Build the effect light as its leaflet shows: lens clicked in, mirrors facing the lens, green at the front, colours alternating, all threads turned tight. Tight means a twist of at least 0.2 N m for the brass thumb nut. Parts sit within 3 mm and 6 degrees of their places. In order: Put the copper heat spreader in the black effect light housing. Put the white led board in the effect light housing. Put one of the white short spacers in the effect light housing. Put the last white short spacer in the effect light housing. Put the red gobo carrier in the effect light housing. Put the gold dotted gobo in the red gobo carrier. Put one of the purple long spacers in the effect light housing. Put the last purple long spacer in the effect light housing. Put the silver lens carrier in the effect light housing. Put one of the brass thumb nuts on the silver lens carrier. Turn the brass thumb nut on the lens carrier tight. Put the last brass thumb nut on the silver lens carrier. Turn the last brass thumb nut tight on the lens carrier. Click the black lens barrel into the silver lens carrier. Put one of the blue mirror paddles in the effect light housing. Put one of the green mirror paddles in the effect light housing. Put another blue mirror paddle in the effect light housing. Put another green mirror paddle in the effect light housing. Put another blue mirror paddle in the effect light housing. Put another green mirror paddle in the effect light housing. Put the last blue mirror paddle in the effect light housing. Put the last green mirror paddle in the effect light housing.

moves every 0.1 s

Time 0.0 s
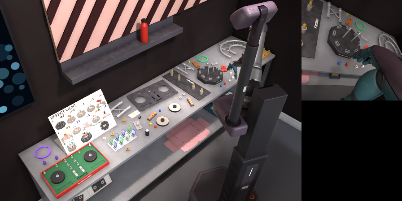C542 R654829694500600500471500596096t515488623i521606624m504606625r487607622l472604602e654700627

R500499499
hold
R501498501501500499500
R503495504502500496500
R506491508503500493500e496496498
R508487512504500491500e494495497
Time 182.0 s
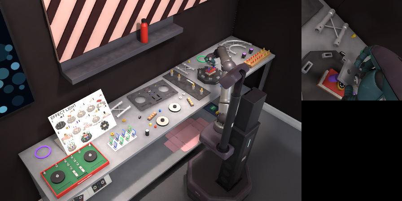C542 R627859769516598512439500579024t517520606i516574607m506545563r490543556l478541551e633788656

hold
hold
hold
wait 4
R499499498
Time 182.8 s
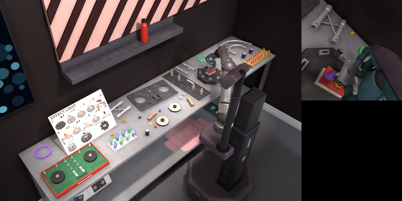C542 R629860770516598512440500580024t517520606i516574607m506545563r490543556l478541551e633789658

Rt499509498i502490497
hold
hold
hold
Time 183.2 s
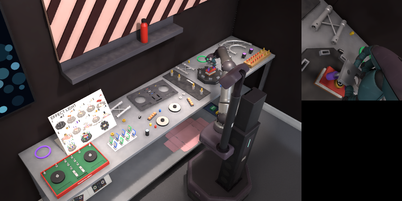C542 R628860770516598512440500580024t515520607i517574607m506545563r490543556l478541551e633789658

R500501498501500500500
R500504498502499500500
R500505498
R500505498
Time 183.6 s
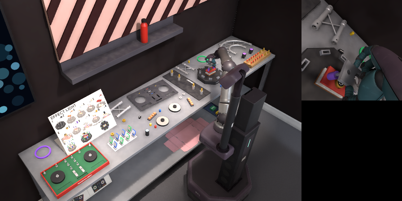C542 R628862770515598513440499580024t515520607i517574607m506545563r490543556l478541551e634789657

R500504499
R500503499501500500500
R500502499
hold
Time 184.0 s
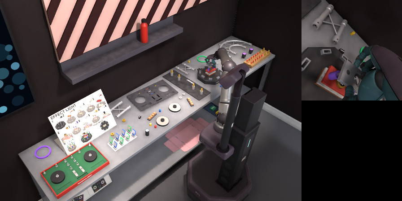C542 R628863770516598514439498580024t515520607i517574607m506545563r490543556l478541551e634789657

hold
Rt502509498
hold
hold
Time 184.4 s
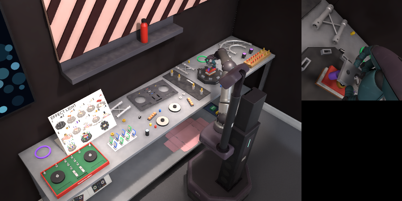C542 R628863770516598514439498580024t516520607i517574607m506545563r490543556l478541551e634789657

R500495499
R500491499
R500490499
hold
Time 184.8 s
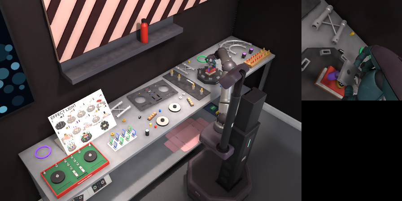C542 R628861770515598514439498580025t516520607i517574607m506545563r490543556l478541551e634788657

hold
hold
hold
R500501499499501500500
R501502500
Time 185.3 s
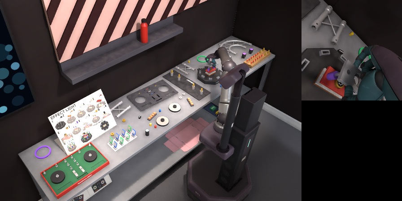C542 R628861770515598514440498580025t516520607i517574607m506545563r490543556l478541551e634788657

R501504500
R501504500
R500503499
R500503499
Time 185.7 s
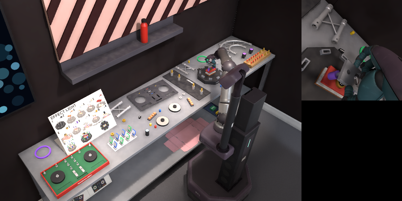C542 R629863770516598513440499580025t516520607i517574607m506545563r490543556l478541551e634789658

hold
hold
hold
hold
R500505499500500501500
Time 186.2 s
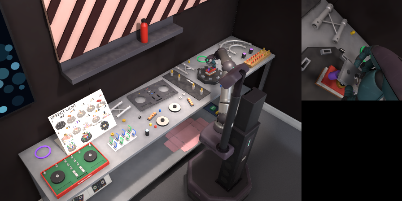C542 R629863770516598513440499580025t516520607i517574607m506545563r490543556l478541551e634789658

R500510498
R500512498
R500509499
R500505499
